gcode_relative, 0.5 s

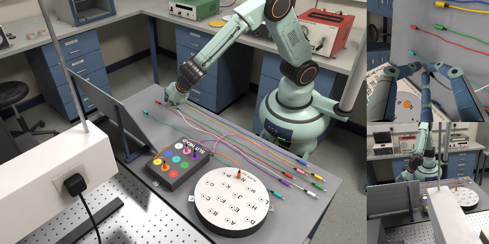R 433 -332 99, 1 -58 -82, 20 80 -56, 14, tips 0 -23 147, 12 1 145, -10 0 143. Base. Camera 1043 399 766, -53 -57 -63, -70 71 -4

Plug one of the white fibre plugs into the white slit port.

G91 G1 X38.9 Y60.5 Z30.6 A26.9 B-7.5 C-10.7 S0.0
